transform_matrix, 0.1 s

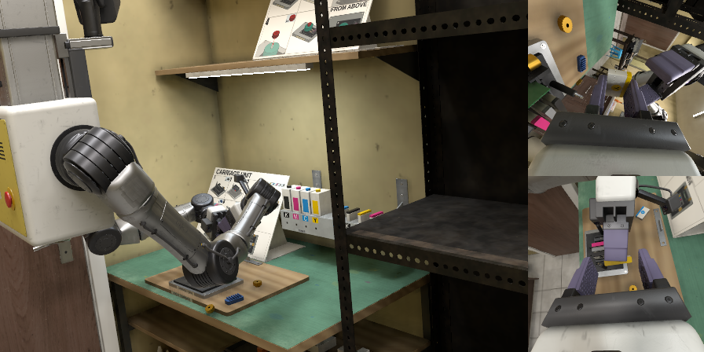R 542 111 204, -7 81 -58, 100 8 0, 65. L 539 147 162, -10 -94 -34, 3 -34 94, 29. Base. Camera -376 -1344 678, 57 80 -20, 80 -59 -10
right matrix: -0.048 0.997 -0.066 0.542 0.576 0.081 0.814 0.111 0.816 0.001 -0.578 0.204; gripper: 0.065
left matrix: 0.995 0.029 -0.096 0.539 -0.081 -0.339 -0.937 0.147 -0.060 0.940 -0.335 0.162; gripper: 0.029
base: 0.000 0.000 0.000

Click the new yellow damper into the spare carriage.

right matrix: -0.048 0.997 -0.065 0.543 0.576 0.081 0.814 0.113 0.816 0.001 -0.578 0.201
left matrix: 0.995 0.029 -0.096 0.539 -0.080 -0.339 -0.937 0.147 -0.060 0.940 -0.335 0.162; gripper: 0.024
